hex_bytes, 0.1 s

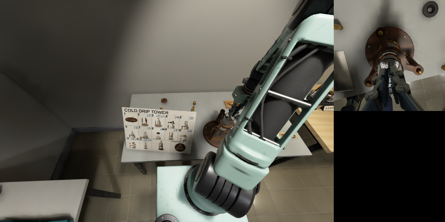R 362 595 404, 0 100 0, 100 0 3, 6. Base. Camera 1575, 0 82 58, 100 0 0

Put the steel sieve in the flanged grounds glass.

801800875800800800FFF800800800
